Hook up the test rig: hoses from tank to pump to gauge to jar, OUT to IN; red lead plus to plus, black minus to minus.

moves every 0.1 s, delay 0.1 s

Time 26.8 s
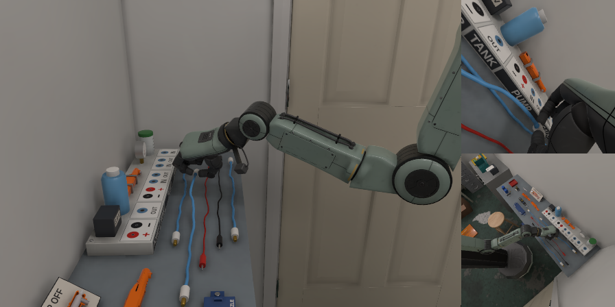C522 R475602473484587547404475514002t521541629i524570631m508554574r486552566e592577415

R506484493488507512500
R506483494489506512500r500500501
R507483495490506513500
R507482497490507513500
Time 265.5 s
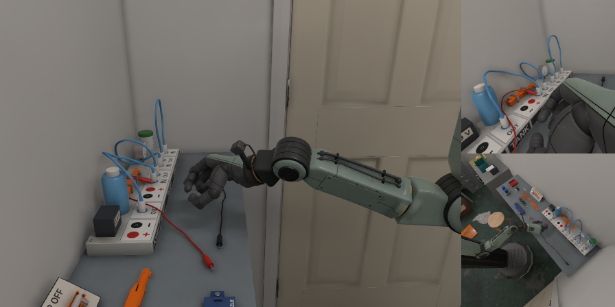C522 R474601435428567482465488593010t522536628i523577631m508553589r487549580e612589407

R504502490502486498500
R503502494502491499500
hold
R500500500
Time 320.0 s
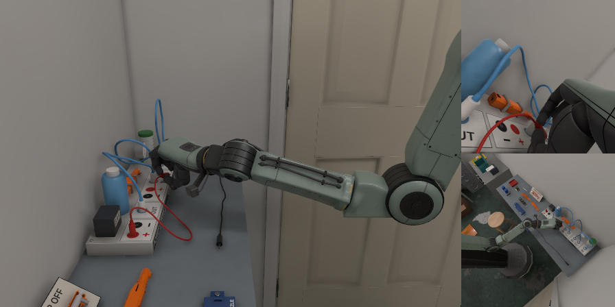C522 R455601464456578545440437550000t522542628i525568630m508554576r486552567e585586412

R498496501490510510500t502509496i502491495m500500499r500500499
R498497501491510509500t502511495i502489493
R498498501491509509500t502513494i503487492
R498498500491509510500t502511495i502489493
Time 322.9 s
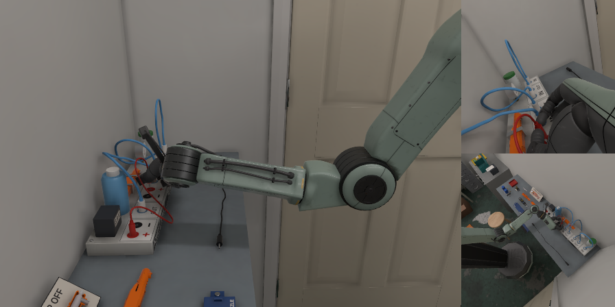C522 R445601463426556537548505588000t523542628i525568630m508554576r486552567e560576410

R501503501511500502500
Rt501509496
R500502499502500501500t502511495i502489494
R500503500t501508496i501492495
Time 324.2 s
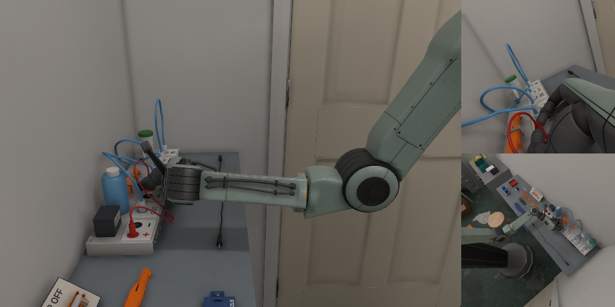C522 R445604463425550542548498588000t523542628i525568630m508554576r486552567e561577409

Rt502515492i503485491
R500502501t502517491i503483490
R500503501t502519490i502482489
hold
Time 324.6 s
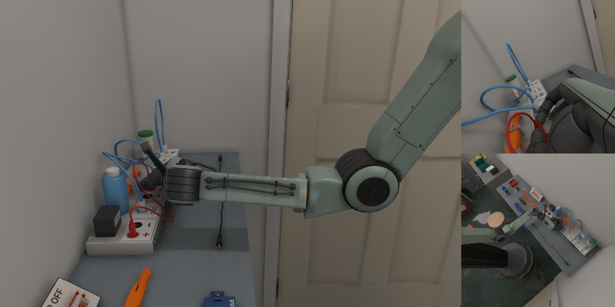C522 R445604463425550542548498588000t523543628i525568630m508554576r486552567e561577409

R500504500
R500504500
R500505500
R500506500
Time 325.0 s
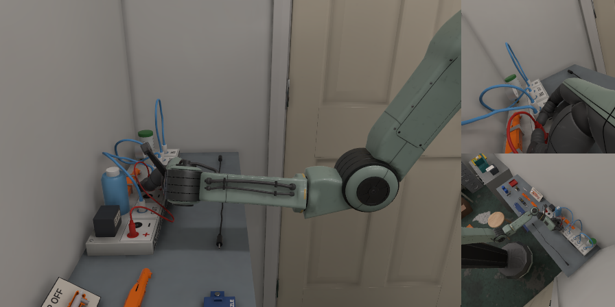C522 R445604463425550542548497588000t523543628i524568630m508554576r486552567e561577409

R500506500
R500506500500500500500
hold
hold
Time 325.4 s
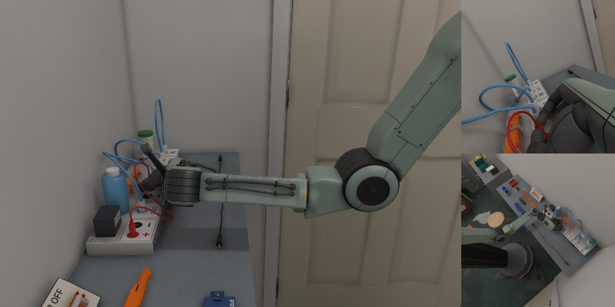C522 R445605463425550543548497588000t523543628i525568630m508554576r486552567e561577409

R500501500
R500498500
R500497500
R500497500t501515492i503485491r500500499
Rt502514493i503486492
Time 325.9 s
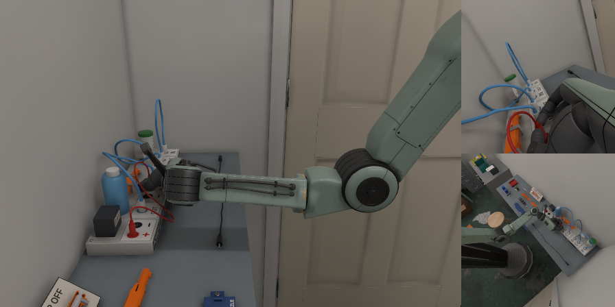C522 R445604463425551542548497588000t522543628i524568630m508554576r486552567e561577409

Rt502516491i503485490
Rt502518491i502483489
Rt502519490i501482488r500500501
Rt503520489i503481487
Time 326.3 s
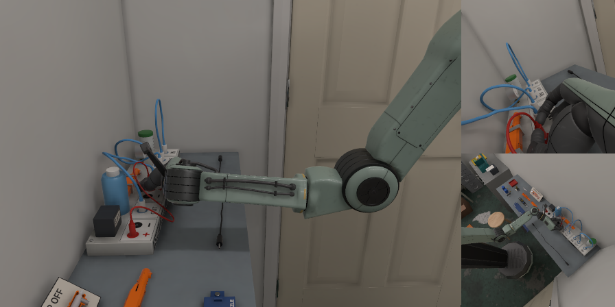C522 R445604463425550542548497588000t522543628i525568630m508554576r486552567e561577409

R501501500t503519489i504482488
R501502500t502516492i502485491
R501503501t501505498i501495498
Rt500499500i501500500
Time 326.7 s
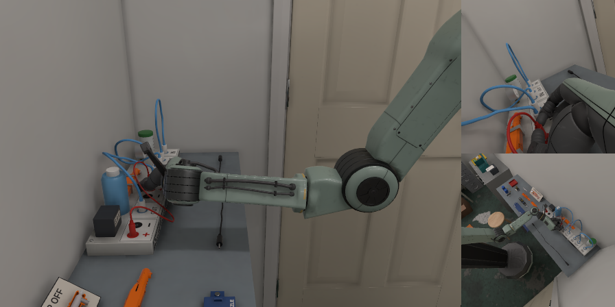C522 R445604463425550543548497588000t522542628i525568630m508554576r486552568e561577409

Ri500501500
R500502500
Rt500499500i500501500
Rt499497500i499502499
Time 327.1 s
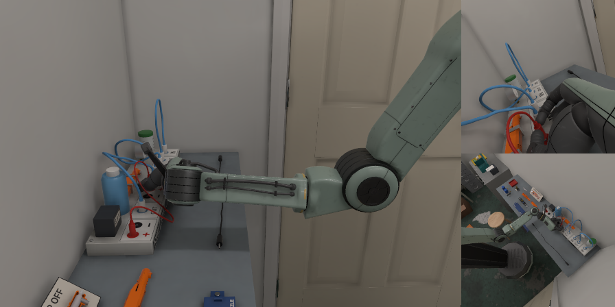C522 R445604463425550543548497588002t523541628i526570631m508554576r486552568e561577409

Rt499496500i499503499r500500499
hold
Rt500500499i500501500
R499499500t500502500
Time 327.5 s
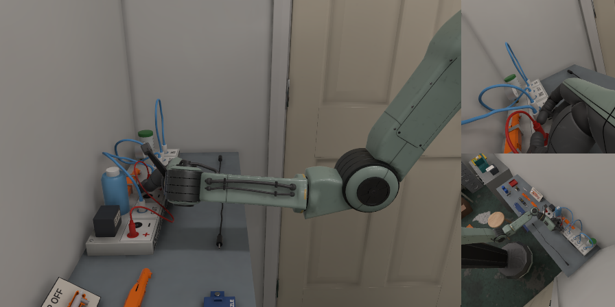C522 R445605463425550542548497588007t522537628i525573630m508554576r486552567e561577409

R499495500499500499500
R499490500497500498500
R499487501496500497500i500501500m500499503r500499503
R500488501496501497500m500498508r500497507
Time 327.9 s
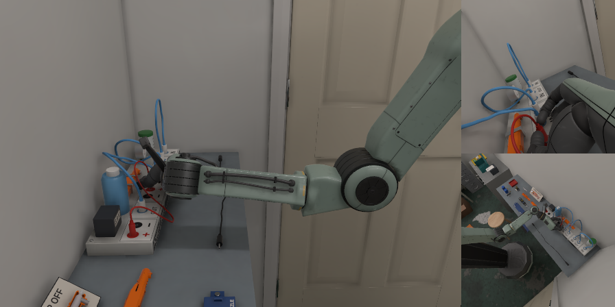C522 R445601463426554540548499588005t522539628i525573630m508554576r486551567e561576409

R500493500498500498500i499501500m500498509r500497509
R500498500m500499508r500498508
Rm499500506r500500506
Rt500501500i500499500m499501504r500500504
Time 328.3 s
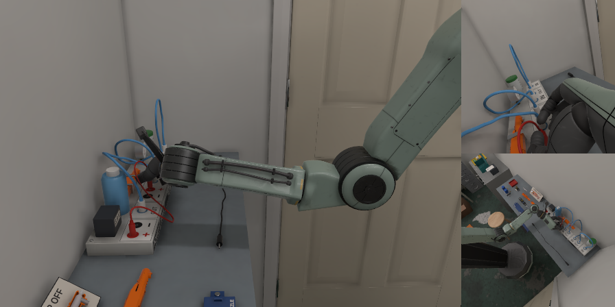C522 R445599463427556539548500588004t522539628i524574630m508552587r486548578e560576409

Rt500505500i500496500
hold
Ri500495500m500500501
Rt500503500i500495500
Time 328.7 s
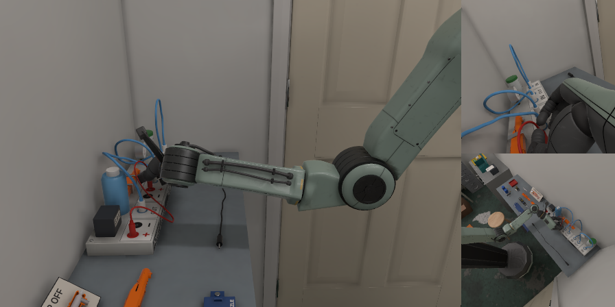C522 R445599463427556539548500588000t522544628i524570630m508552589r486548580e560576409

hold
Rt500503500i500495500
Rt500503500i500495500
Rt500504500
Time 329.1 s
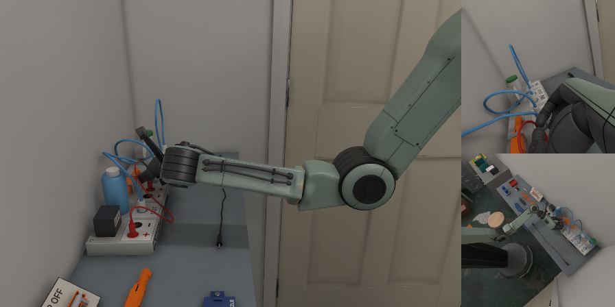C522 R445599463427556539548500588000t522546629i525565631m508552589r486548580e560576409

R500502500t500505500i501495499
R500504500t501503498i501496498
R500507500t501510494i502489494m500500497r500500497
R500509500t502517490i503483489m500500496r500500496
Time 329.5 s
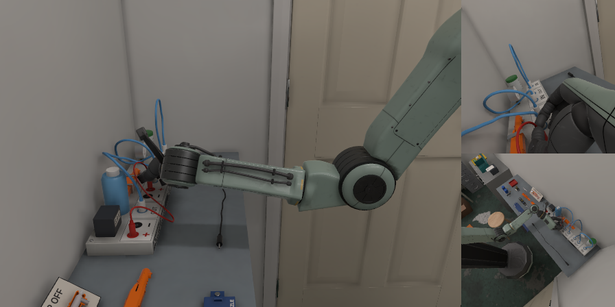C522 R445600463427556540548500588000t523546629i525564631m508552589r486548579e560576409

R500511500t503523486i505479485
R501513500t504523485i505479484m500500496r500500497
R501512501t503522486i504480486m500500496r500500497
R501512501t503519488i504482488m500500496r500500497
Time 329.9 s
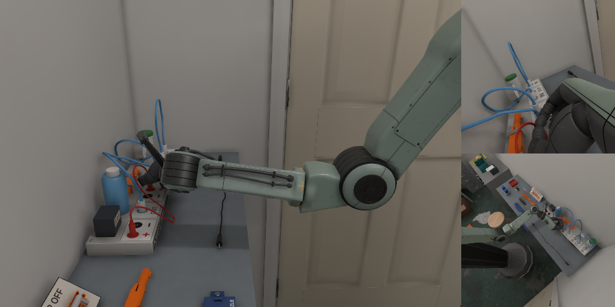C522 R445602463427555540547500588000t523548628i526562630m508552583r486548574e560576409

R500513501t502517491i503485491m500500496r500501497
R500514501t501514493i502487493r500501497
R501515501t501511495i502490495m500501498r500501498
Rt500508496i501492496m500501500r500501500
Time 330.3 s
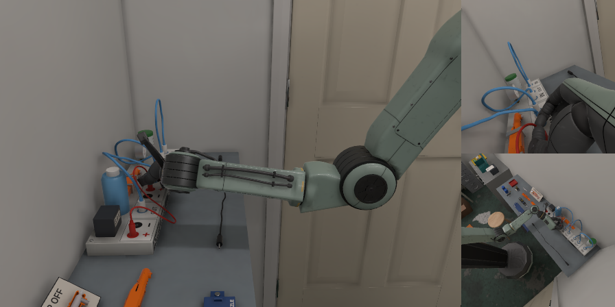C522 R445602463427555540548500588000t523548628i526562630m508553579r486549571e560576409

Rt500505498i500495498m500500502r500500502
Rt500504499i500497499m500500504r500500503
hold
Rt500505499m500500503r500499502
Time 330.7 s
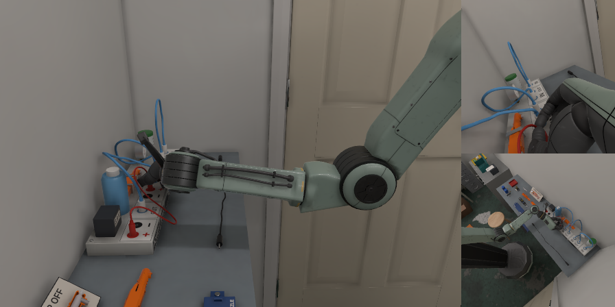C522 R445602463427555540547500588000t522546628i525562629m508553582r486550573e560576409

R500513501t501506499i501496499
R501507501t501507498r500500501
R501500501i501495498
R500498501
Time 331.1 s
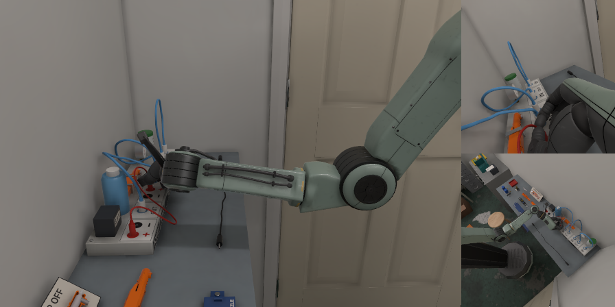C522 R445602463427556539547500588000t523546629i526563630m508553584r486549575e560576409

R500497501t501508497i501494497
Rt500504498i500498498m500500501r500500501
Rt500497499i499506499m500500504r500499503
Rt500492500i498511500m500500505r500499505
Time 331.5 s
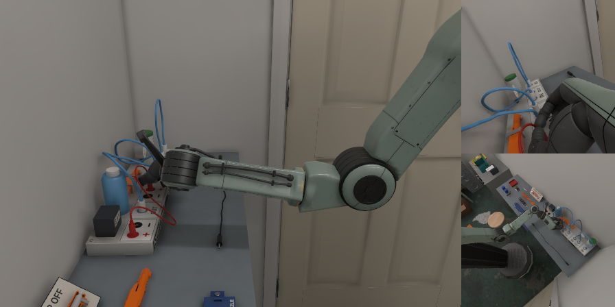C522 R445601463427556539548500588000t522546629i525565630m508553585r487549576e560576409

Rt500492500i498511500
Rt501494500m500500502
Rt500498500i500502500
hold
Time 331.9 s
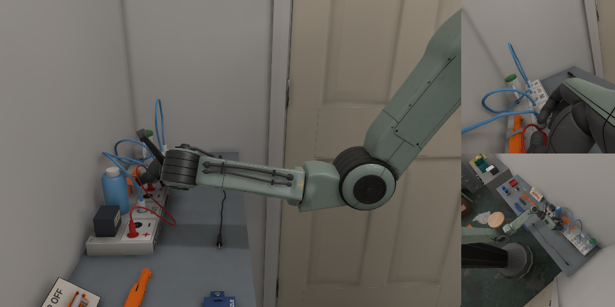C522 R445601463427556540548500588007t522538629i524575630m508553589r486548580e560576409

hold
hold
R505498497t500498500i499502500
R512496494
R518493491
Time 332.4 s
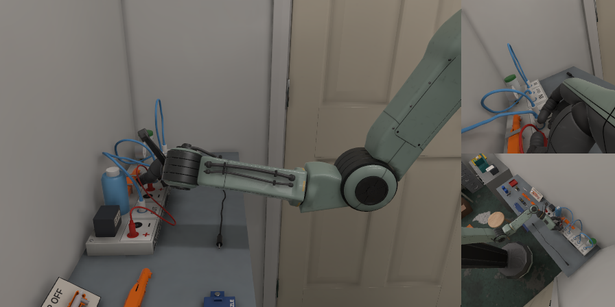C522 R448600462427556539548500588009t522537629i523576630m508553590r486548580e563578409

R523490490
R526488490
R526487493
R522489497501499499500
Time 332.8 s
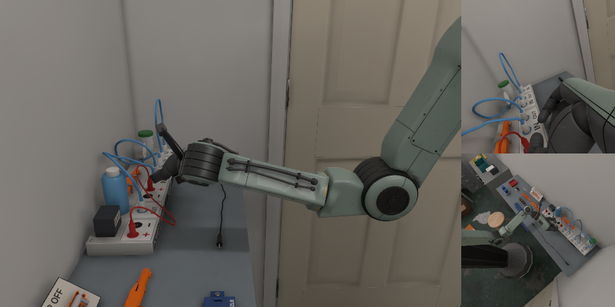C522 R459595458427556539547500588009t522536629i523577630m508553590r486548580e572582407

R517492501502498498500
R514495506503496496500
R513498510504493495500
R511501514505490493500
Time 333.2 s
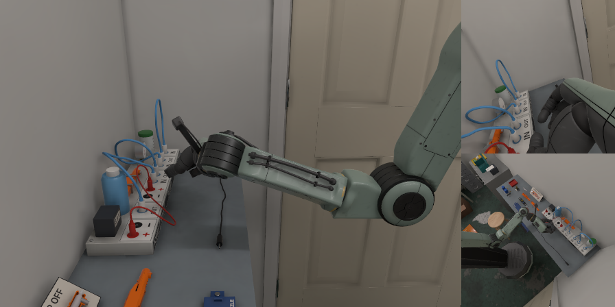C522 R466592460428559536541494591009t522536629i523577630m508553590r486548580e580585408

R510502517506488491500
R508502519507487491500
R507504519507487491500
R506504518507488492500
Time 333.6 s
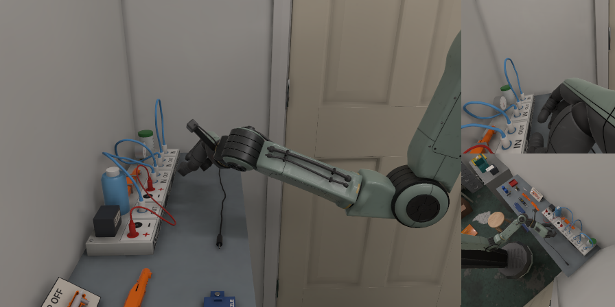C522 R469594468430566529521480596009t522536629i523577630m508553590r486548580e588587410

R505504517506489492500
R505503517506489492500
R505504517506489492500
R505504516506489493500
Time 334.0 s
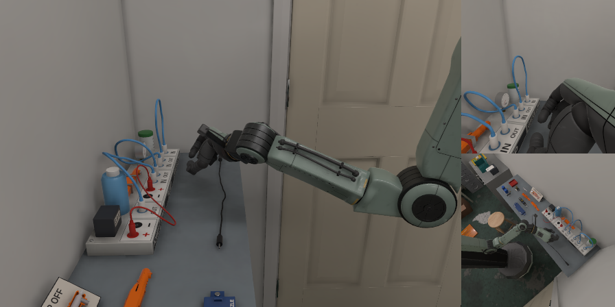C522 R472596475435572523501470595009t522536629i523577630m508553590r486548580e593587412

R505503516506489493500
R505504517506489492500
R505504517506489492500
R505504517506489492500
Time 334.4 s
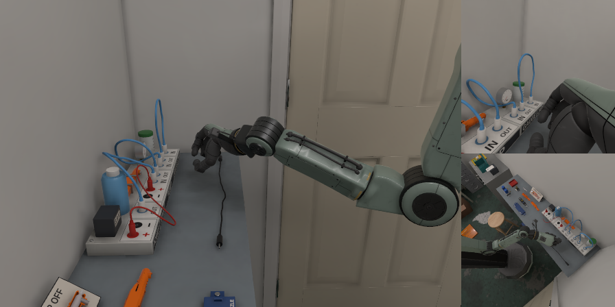C522 R474598482440578519480463591009t522536629i523577630m508553590r486548580e595588413

R505504516506489492500
R505504516506489492500
R504504516506489492500
R504503517506489492500
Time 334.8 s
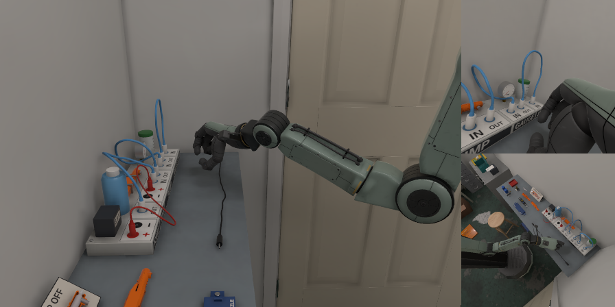C522 R476600489447584516460459582009t522536629i523577630m508553590r486548580e594587416

R505503517507489492500
R505503516507488492500
R504504516506488492500
R504504516506489491500
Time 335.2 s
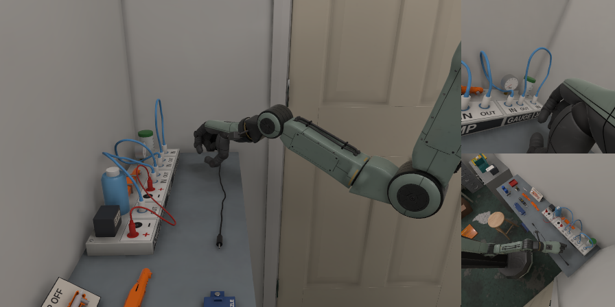C522 R479602496455588516441458569009t522536629i523577630m508553590r486548580e592587420

R504504516506489491500
R505504516506489492500
R505503516506489492500
R505504516506489492500
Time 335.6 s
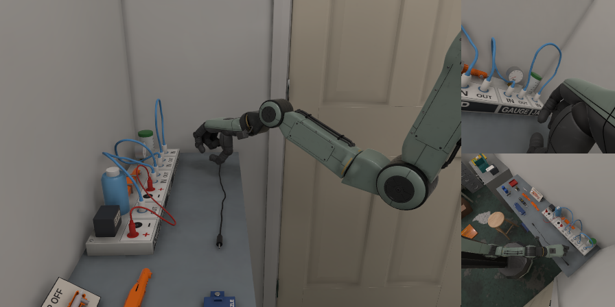C522 R481604504464592517425461554009t522536629i523577630m508553590r486548580e589585426

R504504516506489492500
R504505515506489491500
R504504516506489491500
R505504516505489492500
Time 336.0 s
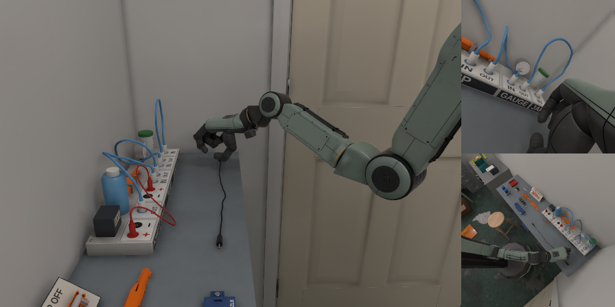C522 R483606511473594521413467536009t522536629i523577630m508553590r486548580e585583433

R504504515505489492500
R504504515506489492500
R504504515506489492500
R505504516506489492500
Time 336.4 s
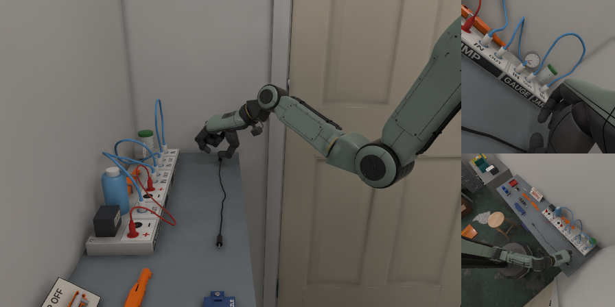C522 R486608518481595525404476518009t522536629i523577630m508553590r486548580e581579440

R505504516506489491500
R504505515506489491500
R504504515506489492500
R504503513505491493500
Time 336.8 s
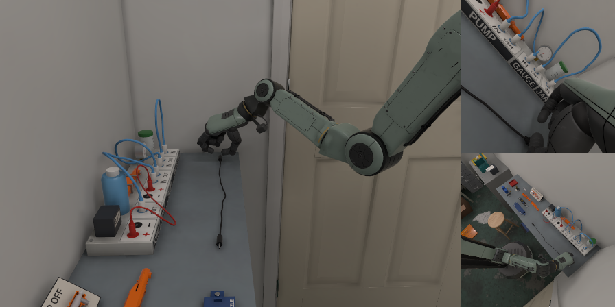C522 R488610525488594531401488499009t522536629i523577630m508553590r486548580e578575447

R503503509503493495500
R501502505502496497500
hold
R500499500
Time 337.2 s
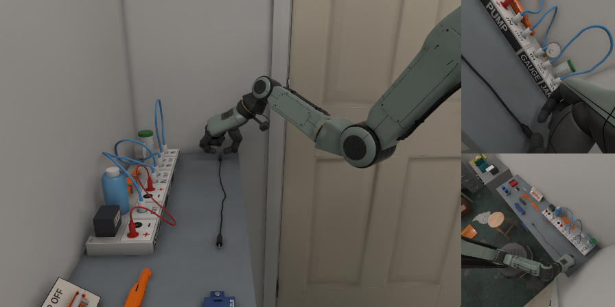C522 R489611528491594534401494492009t522536629i523577630m508553590r486548580e576574450

hold
hold
hold
R500507500500501501500
R499513499500501502500
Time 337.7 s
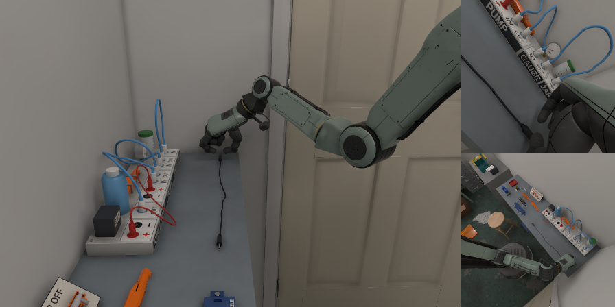C522 R489611528491594534401493492009t522536629i523577630m508553590r486548580e576574449

R500514499
R500512500
R500509500
R500506500
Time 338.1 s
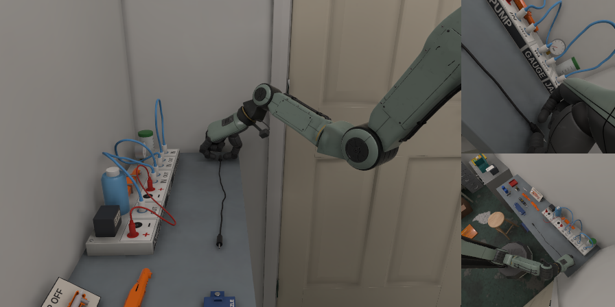C522 R489616528490594534401492493009t522536629i523577630m508553590r486548580e577575448

R500504500
R500504500
hold
Rt501501501i500498500
Rt501504501i501495500
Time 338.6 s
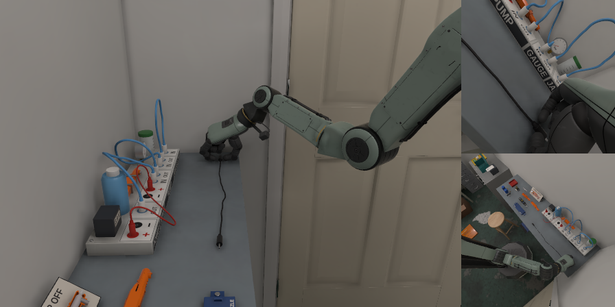C522 R489617528490594534401492493009t522537628i523576630m508553590r486548580e577575448

hold
Ri501495500
Ri500495500
Ri500495500
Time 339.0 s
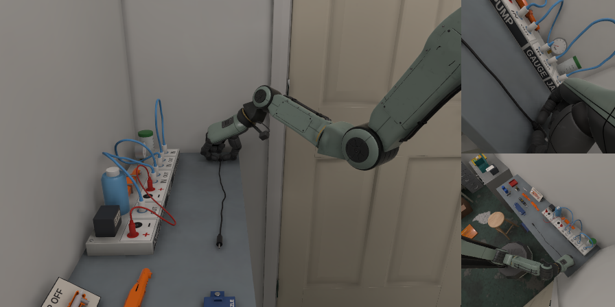C522 R489617528490594534401492493002t522540628i524571630m508553590r486548580e577574448

Rt500502500i500495500
Rt500499500i500499500
Rt501502498i501497498m500500499r500500499
Rt501506497i501494497m500500496r500500496
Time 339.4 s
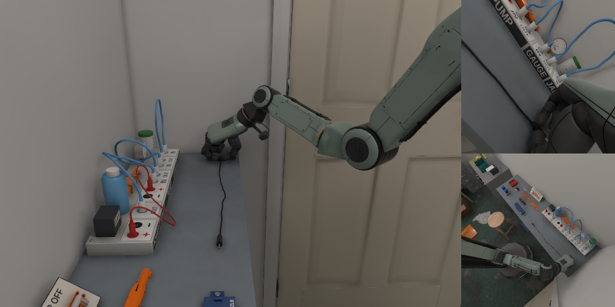C522 R488617528490594534401491493001t522540628i525568630m508553589r486548580e577574448

Rt502509496i502492496
R501503499m500500496r500500496
Rt501509497i501491497m500500496r500500497
Ri501491496m500500496r500500497
